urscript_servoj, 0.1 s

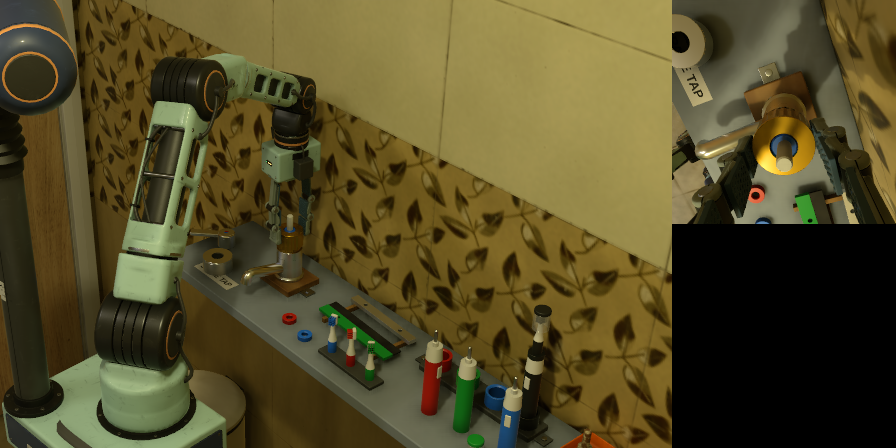R joints -30 31 -12 86 8 63 117, 534 203 122, 0 1 -100, 98 -19 0, 52. Torso joints 286. Base. Camera -740 -1078 1181, 64 58 -50, 69 -73 3
servoj([-0.5239, 0.5482, -0.2084, 1.5060, 0.1323, 1.0949, 2.0425])
rq_move(160)
set_torso([0.286])
set_base([0.000, 0.000, 0.0000])

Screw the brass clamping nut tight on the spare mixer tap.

servoj([-0.5243, 0.5529, -0.2110, 1.4986, 0.1310, 1.1061, 2.0473])
rq_move(185)
set_base([0.000, 0.000, -0.0001])
